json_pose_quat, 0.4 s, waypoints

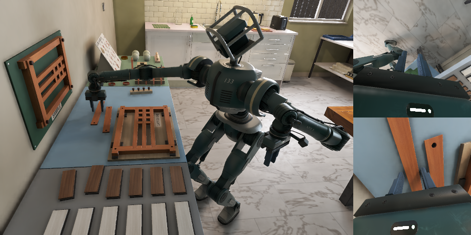R 565 -537 23, 0 -1 -100, -85 53 -1, 44. L 260 418 131, 0 0 -100, 100 -5 0, 28. Base. Camera 995 711 712, -56 -66 -50, -78 63 5
{"right": {"position": [0.565, -0.537, 0.023], "rotation": [0.001, 0.483, -0.876, 0.004], "gripper": 0.044}, "left": {"position": [0.260, 0.418, 0.131], "rotation": [0.000, 0.726, 0.688, 0.002], "gripper": 0.028}, "base": [0.000, 0.000, 0.000]}

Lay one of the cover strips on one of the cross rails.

{"right": {"position": [0.565, -0.537, 0.013], "rotation": [0.002, 0.487, -0.873, 0.000]}, "left": {"rotation": [0.000, 0.727, 0.686, 0.002]}}
